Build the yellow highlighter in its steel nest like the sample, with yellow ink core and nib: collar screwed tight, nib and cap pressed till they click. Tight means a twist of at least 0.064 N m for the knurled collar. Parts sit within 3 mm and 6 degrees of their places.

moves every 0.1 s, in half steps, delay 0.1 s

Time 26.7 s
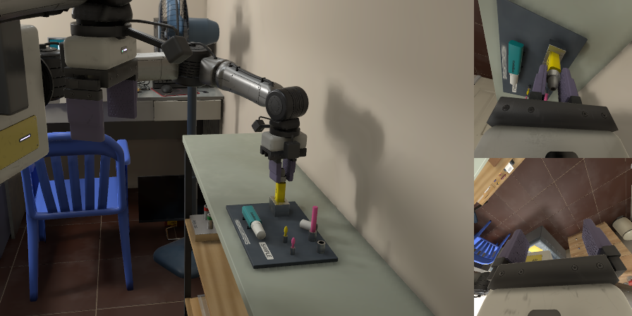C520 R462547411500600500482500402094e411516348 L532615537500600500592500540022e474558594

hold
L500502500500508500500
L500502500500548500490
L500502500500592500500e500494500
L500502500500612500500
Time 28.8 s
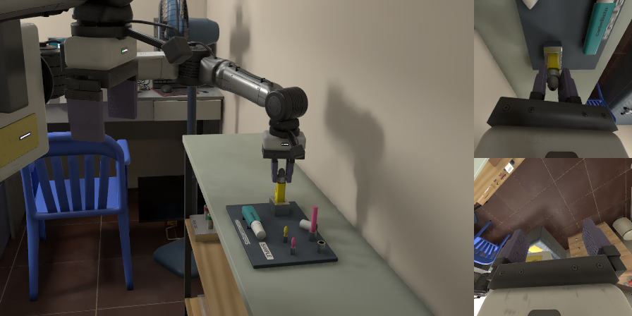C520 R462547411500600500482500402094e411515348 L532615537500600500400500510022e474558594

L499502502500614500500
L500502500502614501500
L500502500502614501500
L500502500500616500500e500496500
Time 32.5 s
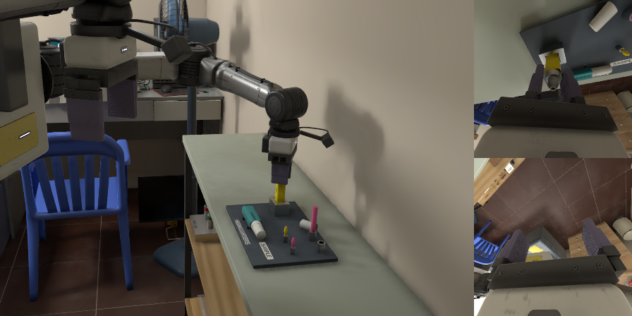C520 R462547411500600500482500402094e412515348 L532615537500600500484500401031e474559594

L500500500500390500500
L500500500500392500500
Re499500502 L500500500500392500500e500498500
L500500500500390500500
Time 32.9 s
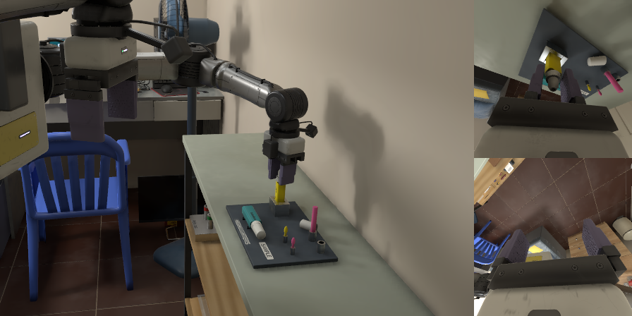C520 R462548411500600500482500402094e412515348 L532615537500600500562500421031e474559594

L500500500500390500500
L500500500500392500500e500500500
L500500500500400500485
L500500500500436500500
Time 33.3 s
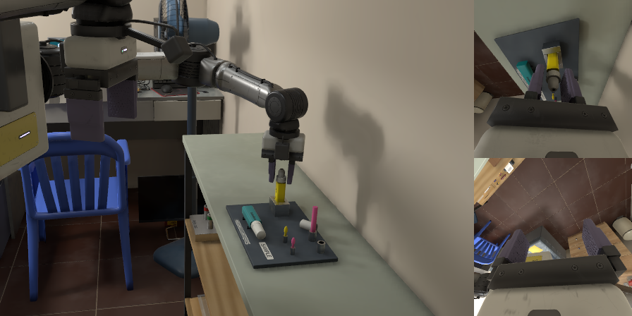C520 R462547411500600500482500402094e412514348 L532615537500600500600500492031e474559594

hold
hold
hold
hold
L500500500500508500500
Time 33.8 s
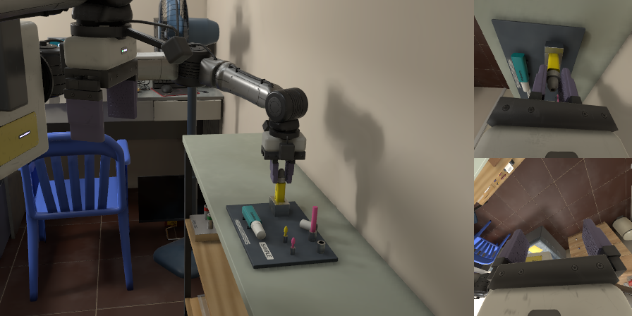C520 R462547411500600500482500402094e412514348 L532615537500600500599500511022e474559594

L500500500500546500490
Re499500502 L500500500500586500500e500496500
L500500500500606500500
L500500500500610500500
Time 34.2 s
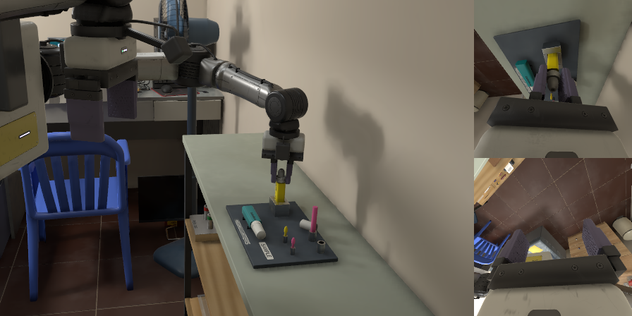C520 R462547411500600500482500402094e411514348 L532615537500600500597500477022e474559594

L500500500500608500500e500500500
L500500500500608500500
L500500500500610500500
Re499500502 L500500500500610500500e501496498
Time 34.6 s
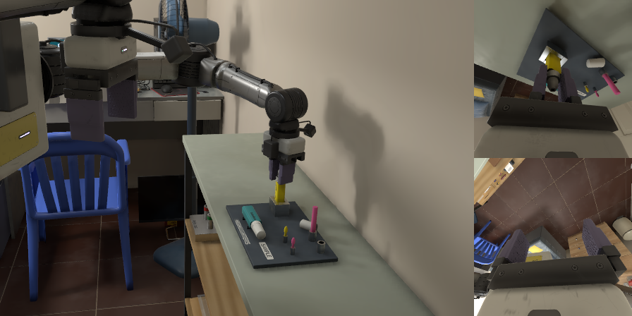C520 R462547411500600500482500402094e411514348 L532615537500600500549500413022e474559594

Re502506501 L500500500500608500500
L500500500500608500500
L498500499500610500500
L498500499500610500500e503496497
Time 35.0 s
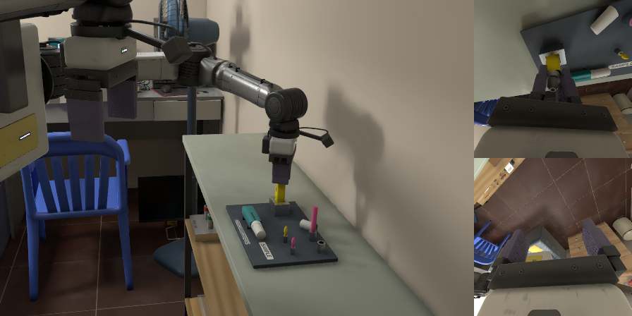C520 R462547411500600500482500402094e412515348 L532616537500600500468500405022e474559594

L500500500501608503500
L500500500501608503500
L498500499500610500500
L498500499500610500500e499496502
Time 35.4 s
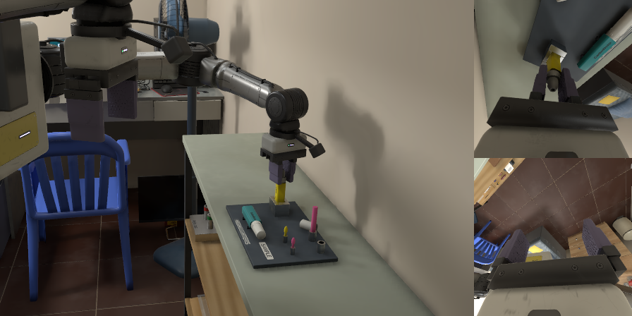C520 R462547411500600500482500402094e412515348 L532616537500600500409500459022e474559594

L500500500500608500500
L500500500499608502500
L500500500500610500500e500496500
L500500500500610500500
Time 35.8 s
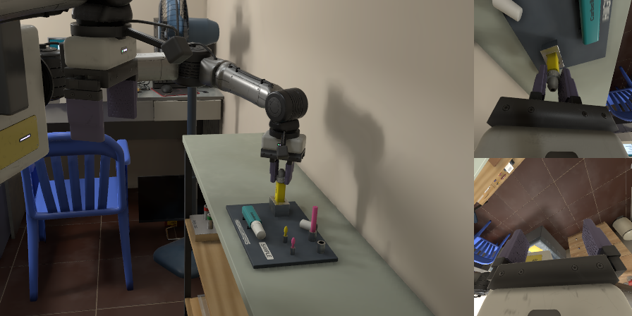C520 R462547411500600500482500402094e411516348 L532616537500600500408500540022e474559594

L499500502500608500500
L499502502500608500500
L500502500500610500500e500496500
L500500500502610501500
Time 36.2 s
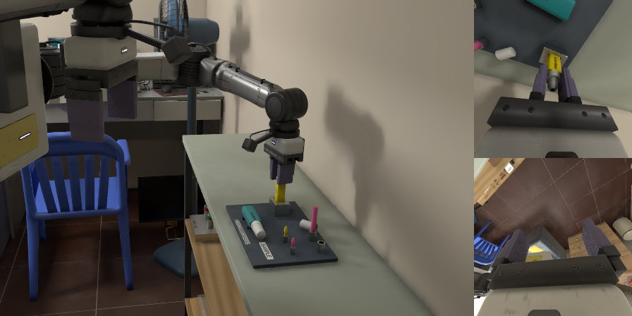C520 R462548411500600500482500402094e412515348 L532616537500600500468500595022e474559594

L500500500500610500500
L498500499500602500500
L498500499500564500500
L500500500500524500500
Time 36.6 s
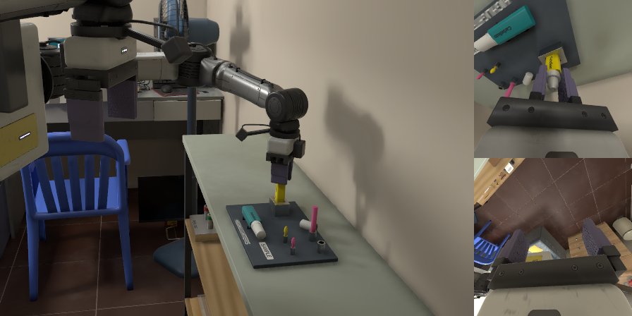C520 R462547411500600500482500402094e412515348 L532616537500600500546500589022e474559594

hold
hold
L500500500500500500511
hold
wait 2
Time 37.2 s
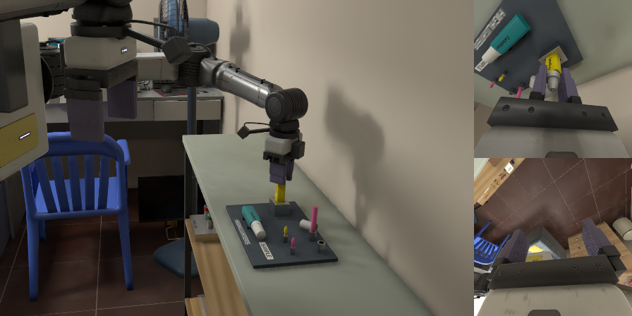C520 R462547411500600500482500402094e412515348 L532616537500600500554500584022e474559594

hold
hold
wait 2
L500480500
L501456498500498500500e501476503
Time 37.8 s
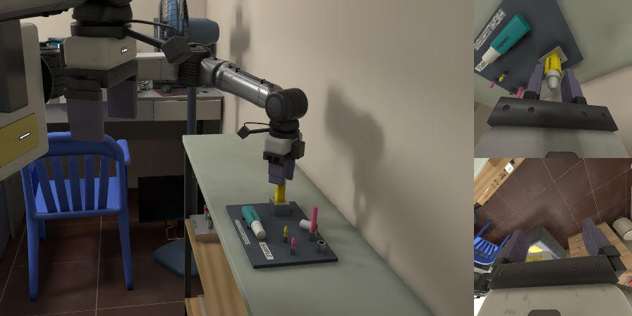C520 R462547411500600500482500402094e412515348 L532616537500600500555500584033e474559594

L502430488500490500500e501462496
L500416475500480500488
L500434452500462500500
L501468431500444500500
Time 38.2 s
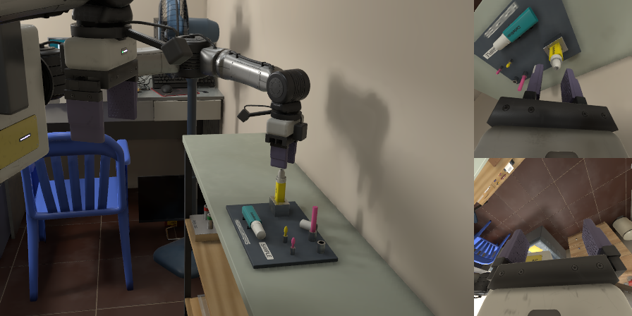C520 R462548411500600500482500402094e412516348 L532602535500600500548500588033e475552593

L500516412500430500500
L499548403500422500500
L499564403500422500500e532522431
L500564412500428500500e530524430
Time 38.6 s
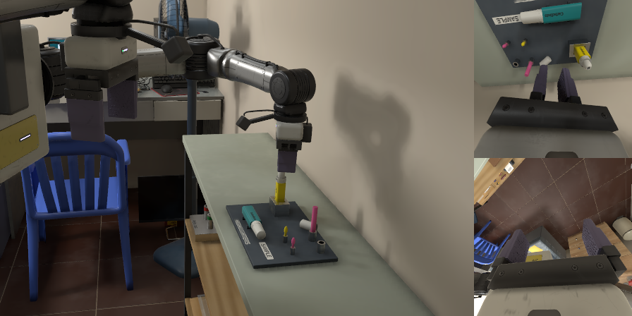C520 R462547411500600500482500402094e412515348 L532603517500600500499500600021e482553581

L500560433498444499500e522526442
L499556451498460499500
L499544477500478500500
L500530494
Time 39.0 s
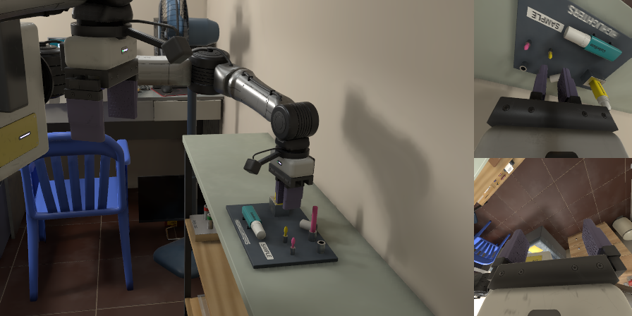C520 R462548411500600500482500402094e412515348 L533616501500600500457500590021e487558568

L500516500
hold
hold
hold
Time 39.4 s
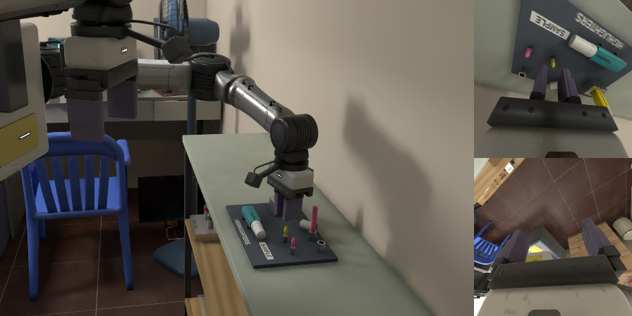C520 R462547411500600500482500402094e412515348 L532620500500600500454500589021e487561567

hold
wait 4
L500512500
L499524502
L499532502
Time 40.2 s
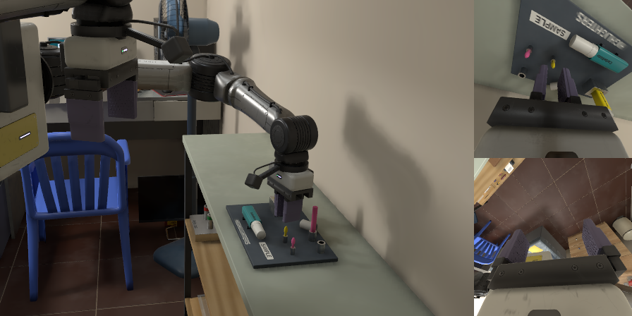C520 R462547411500600500482500402094e412515348 L533622500500600500454500589021e487561567

L500534500
L501528498
L500520500
hold
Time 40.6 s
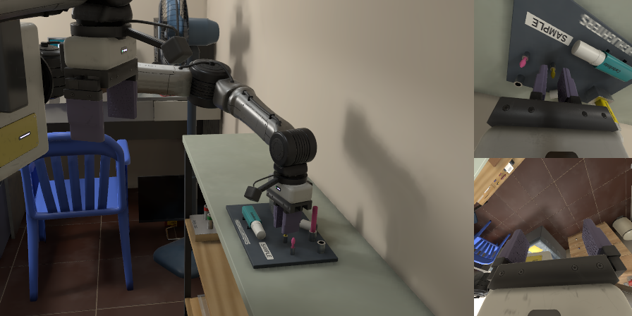C520 R462547411500600500482500402094e412515348 L533628500500600500454500589021e487565566

L500504500
L500500500501498498478
hold
L500500500500500500500
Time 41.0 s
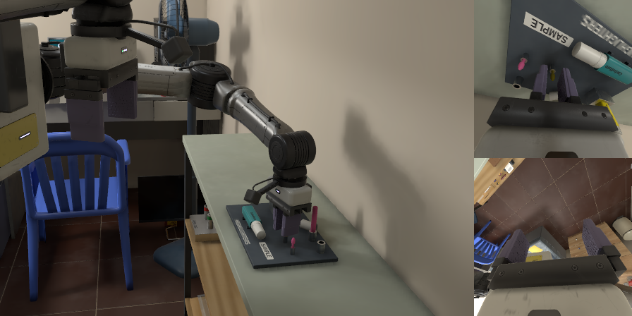C520 R462547411500600500482500402094e412515348 L533629500501600500454500589021e487566566

hold
hold
hold
hold
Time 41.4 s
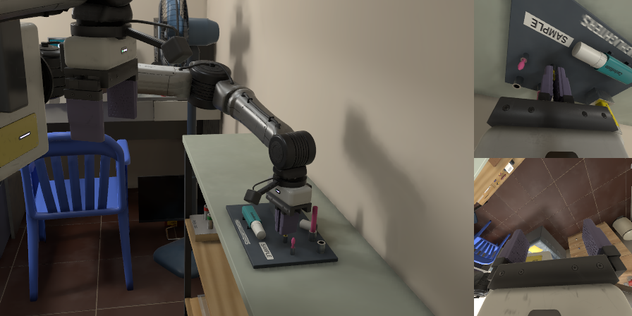C520 R462547411500600500482500402094e412515348 L533629500500600500454500589006e487566566

hold
L500478500
L501454504500498500500
L500436534500488500500e494462532
L500426565500474500500e484456556
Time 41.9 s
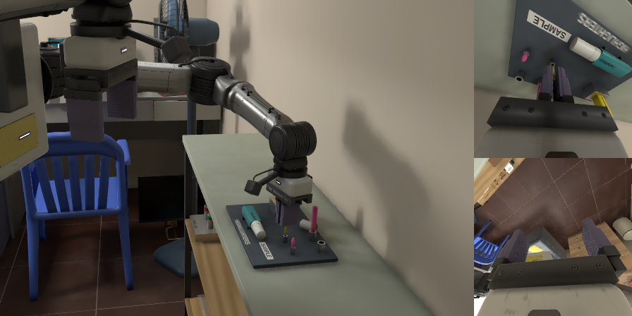C520 R462547411500600500482500402094e412515348 L532623501500600500452500588006e487563567

L500420592499464502500e474460576
L501422603499458502500e464460581
L501430603500458500500
L499436596500462500500
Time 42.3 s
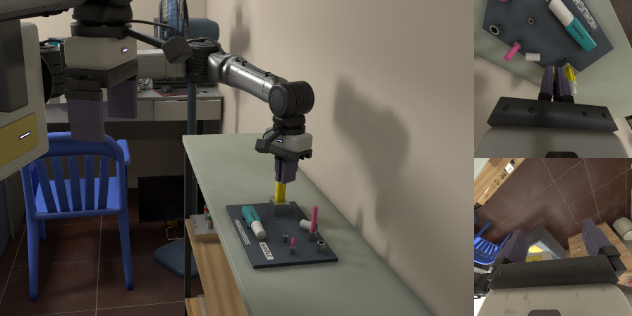C520 R462548411500600500482500402094e412515348 L533606522501600500430501571006e481554582

L499456577501470503500
L501480557501478503500
L501504530500488500500
L501518511500494500500
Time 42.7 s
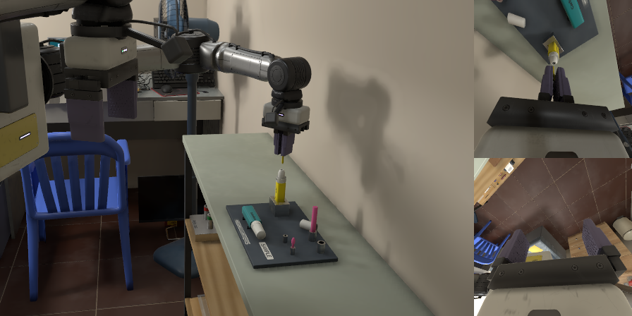C520 R462547411500600500482500402094e412515348 L532598537500600500416500555006e474551594

L500516500
L501506498
hold
hold
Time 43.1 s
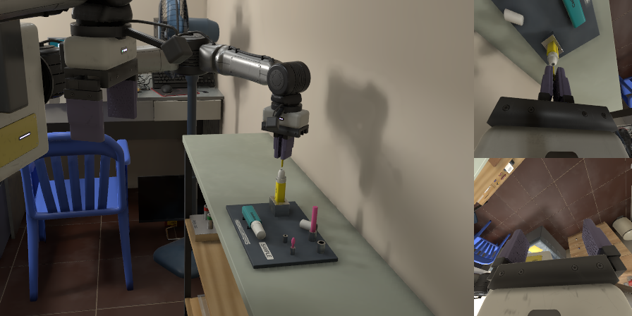C520 R462547411500600500482500402094e412515348 L532600537500600500416500554006e474552594

hold
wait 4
L500506500
L500512500
L500514500
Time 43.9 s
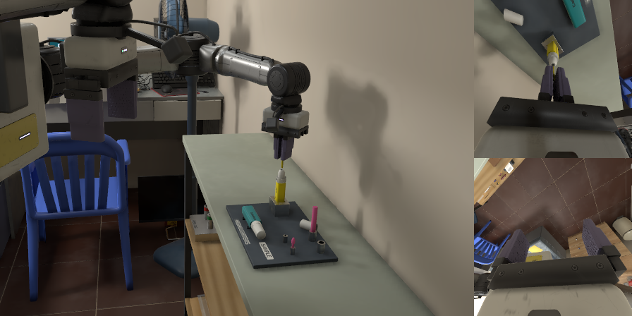C520 R462547411500600500482500402094e412515348 L532601537500600500416500554006e474552594

L500512500
hold
hold
hold
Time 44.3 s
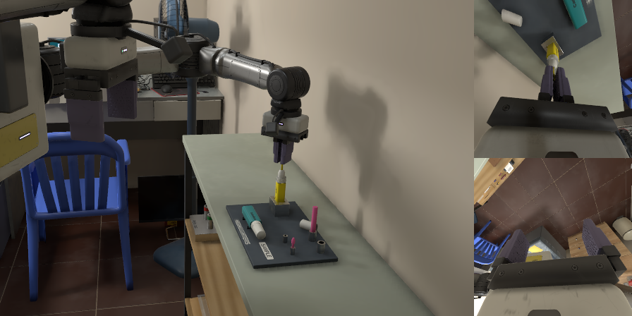C520 R462547411500600500482500402094e412515348 L532603537500600500416500554006e474553594

L500510500
L500522500
L498526499e500506500
L498522499e500504500
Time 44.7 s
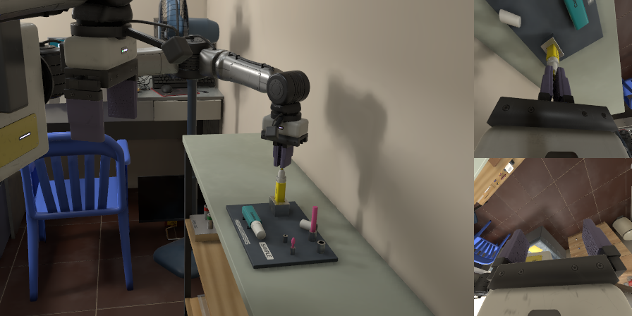C520 R462547411500600500482500402094e412515348 L532606537500600500416500554006e474554594

L500518500e500506500
L500518500e500506500
L498520499
L498522499
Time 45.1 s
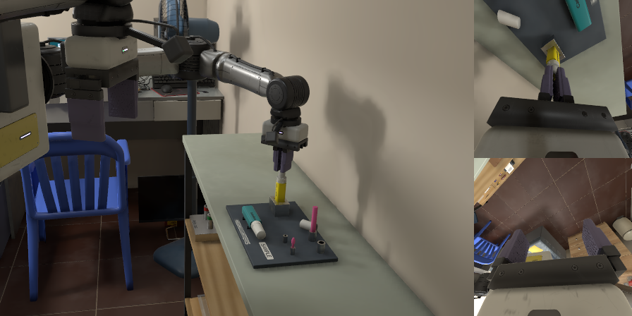C520 R462547411500600500482500402094e412515348 L533608537500600500416501554006e474555594

hold
L496520501
L496516501
L496508501
L496502501
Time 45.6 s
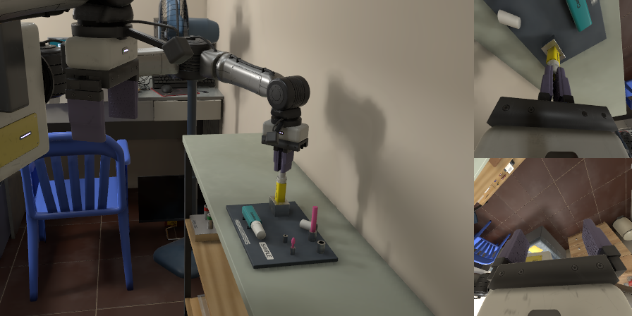C520 R462548411500600500482500402094e412515348 L533608537500600500416500554006e474555594

L497496501
hold
L500496500
hold
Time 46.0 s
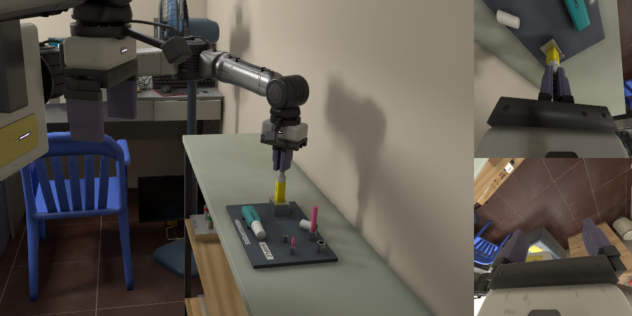C520 R462547411500600500482500402094e412515348 L532608537500600500416500554006e474555594

hold
hold
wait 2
L500504500
L500506500500500500516
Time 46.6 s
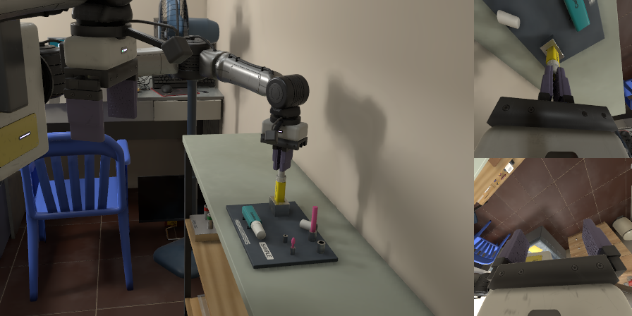C520 R462547411500600500482500402094e412515348 L532608537500600500416500554006e474554594

hold
hold
hold
hold
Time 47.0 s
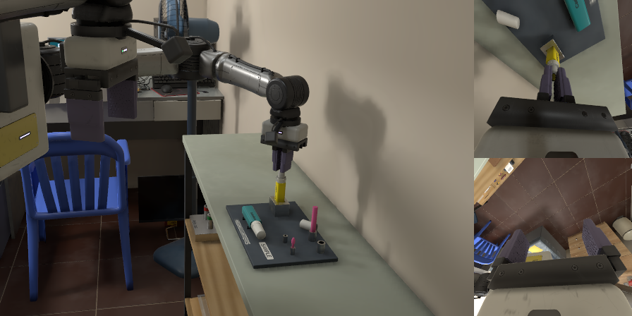C520 R462547411500600500482500402094e412515348 L532608537500600500416500554013e474555594

hold
hold
hold
L501478498500498500500
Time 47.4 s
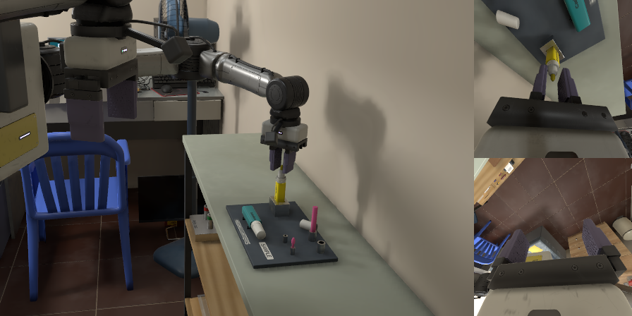C520 R462547411500600500482500402094e412515348 L532609537500600500416500554022e474555594

L503456497500492500511
L511446487500474500500
L516452476499452502500
L521486467498432506500e522486463
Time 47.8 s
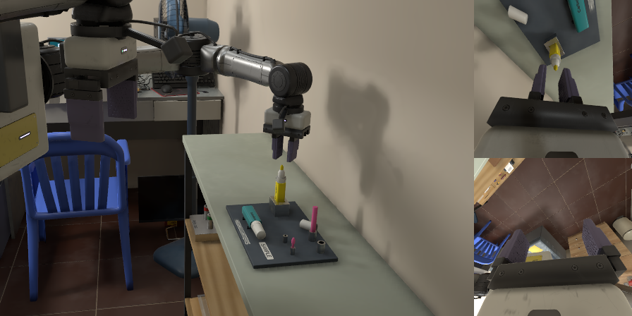C520 R462547411500600500482500402094e412515348 L534599535500600500409500541029e474552593

L525522460500418506500
L528548458500414506500
L528562458500414506500
L528568458502412507500
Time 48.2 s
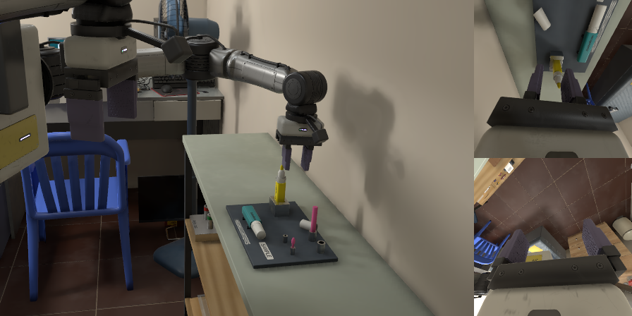C520 R462547411500600500482500402094e412515348 L539605527495600498402495481033e480552584

L528568458505416506500e521528446
L522566465505428506500e518528451
L515562473503444505500e513532460
L507550485501468503500e505522477
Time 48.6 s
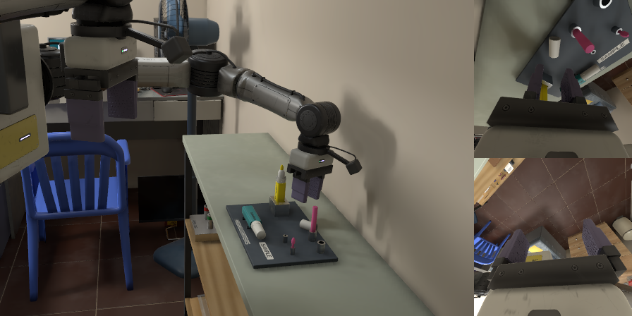C520 R462548411500600500482500402094e412515348 L545620519492600497429492430033e485559572

L502532494e500516492
L500518500e501510498
hold
hold
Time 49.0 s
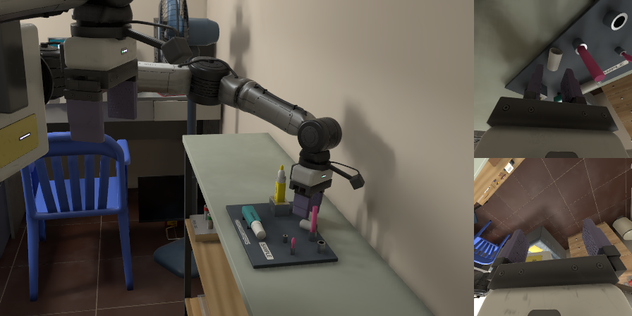C520 R462547411500600500482500402094e412515348 L545626517492600496436492424033e486564569

hold
L500500500
hold
hold
L500512500500498500500
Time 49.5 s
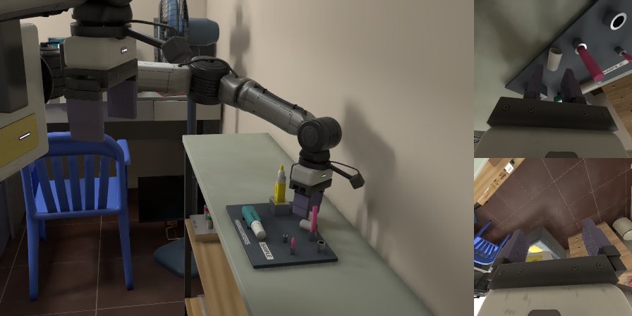C520 R462547411500600500482500402094e412515348 L545626517492600496436492424033e486563569

L498524499
L496532499
L496534499
L498528499
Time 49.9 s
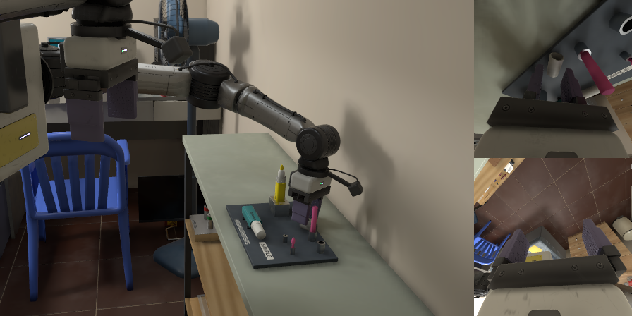C520 R462547411500600500482500402094e412515348 L545632517492600496436492423033e486566568

L499518497
L501510498
hold
hold
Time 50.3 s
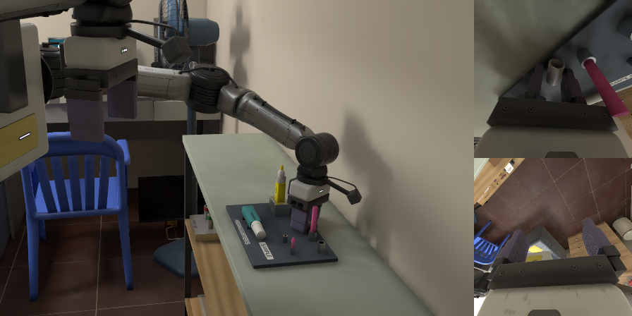C520 R462547411500600500482500402094e412515348 L545635517492600496436492423033e486568567

L499500502501500498467
hold
hold
hold
hold
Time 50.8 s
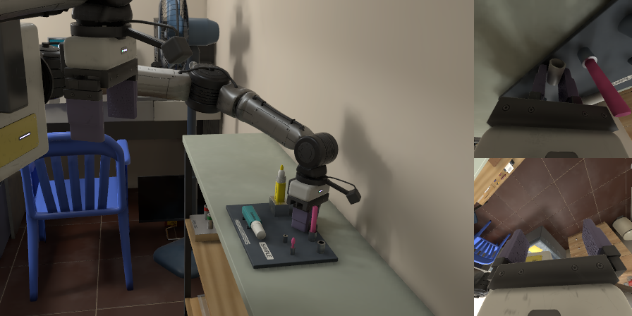C520 R462547411500600500482500402094e412515348 L545635517493600496436493423021e486568568

hold
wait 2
L500476500499504497500
L499450502498510493500
L499428510499532477500
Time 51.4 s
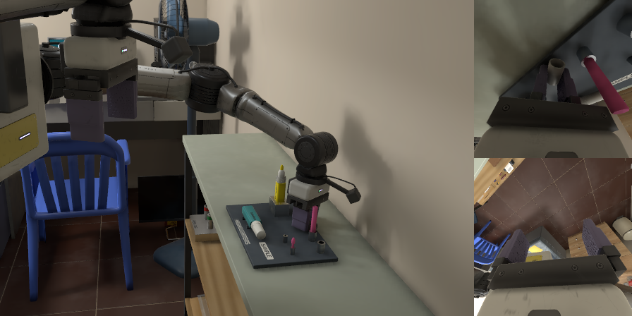C520 R462547411500600500482500402094e412515348 L544633517493600496435493424020e486567569

L495420517502554461500e479444567
L491430522507566452500
L491446522512572449500
L491458520519570447500
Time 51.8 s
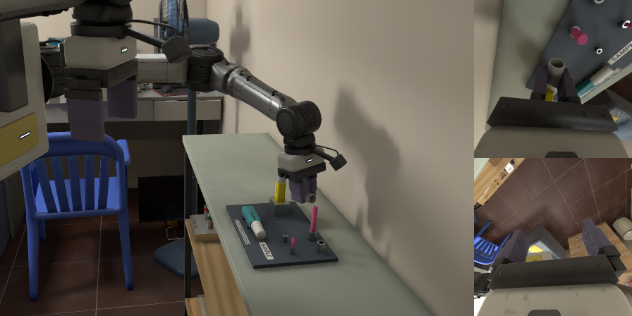C520 R462547411500600500482500402094e412515348 L544617520519598497414515452020e481557582

L494462519525568447500
L493464521534564446500
L491466522540560446500
L491464522544556447500e472484537
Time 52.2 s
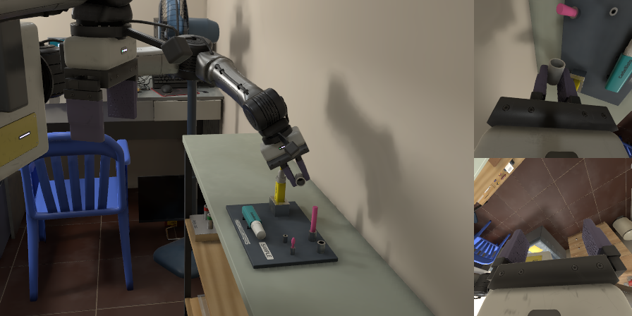C520 R462547411500600500482500402094e412515348 L542609525554584496416554506020e474553594

L491464520550552447500
L491462520555546444500
L489462522560542443500
L487460521564536445500
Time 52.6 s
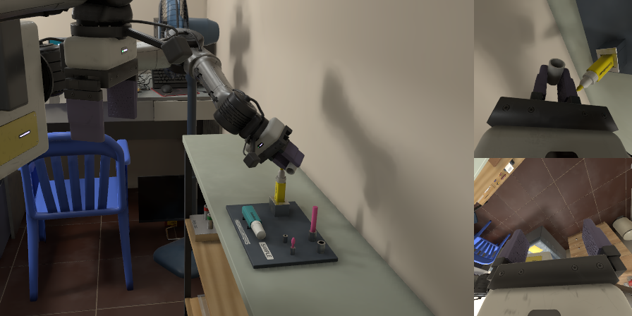C520 R462548411500600500482500402094e412515348 L540601529582557496455568558020e467551602

L487462521566528445500
L489466522568520444500e488502513
L487474521569514446500
Re500502500 L488492519561508452500e494526506
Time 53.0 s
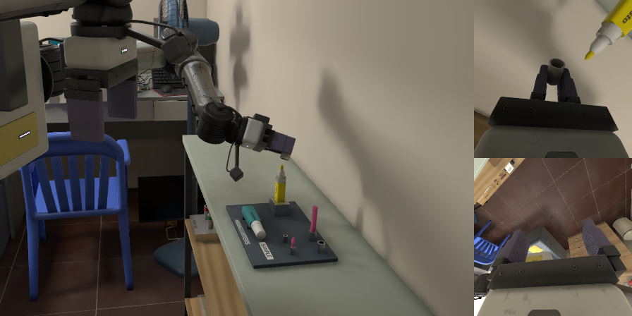C520 R462548411500600500482500402094e412515348 L536592534597522495496538592020e463552607

L489514515550502461500e502536501
L495528509529500475500
L499530502509500490500
L500520500
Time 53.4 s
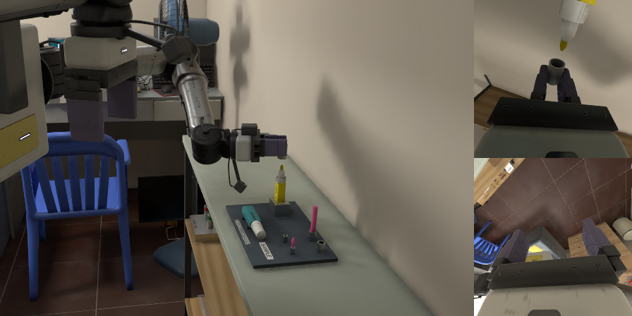C520 R462548411500600500482500402094e412515348 L534594537600496495505501600020e463557607

L500508500
hold
hold
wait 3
L500508500
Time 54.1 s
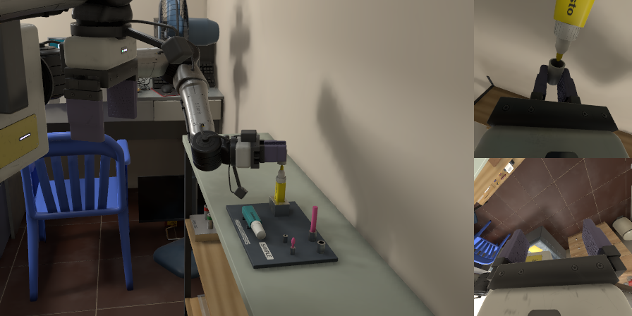C520 R462547411500600500482500402094e412515348 L534597537600495495505500600020e463559606

L500514500e501512498
L500520500e497522501
L500524500e497524501
L500524500
